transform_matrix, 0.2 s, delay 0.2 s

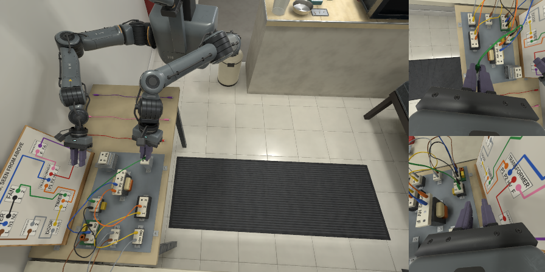R 758 -309 158, 79 0 -62, 5 -100 6, 23. L 703 14 271, 50 -15 -85, -12 -99 10, 10. Base. Camera 922 292 986, -43 -9 -90, -19 98 -1
right matrix: 0.613 0.050 0.788 0.758 0.080 -0.997 0.002 -0.309 0.786 0.062 -0.615 0.158; gripper: 0.023
left matrix: 0.855 -0.124 0.503 0.703 -0.055 -0.987 -0.150 0.014 0.515 0.101 -0.851 0.271; gripper: 0.010
base: 0.000 0.000 0.000

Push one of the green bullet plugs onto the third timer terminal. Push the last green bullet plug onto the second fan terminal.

right matrix: 0.661 0.017 0.750 0.756 0.130 -0.987 -0.092 -0.311 0.739 0.158 -0.655 0.152
left matrix: 0.694 -0.192 0.694 0.727 -0.100 -0.980 -0.171 0.009 0.713 0.049 -0.699 0.225; gripper: 0.000
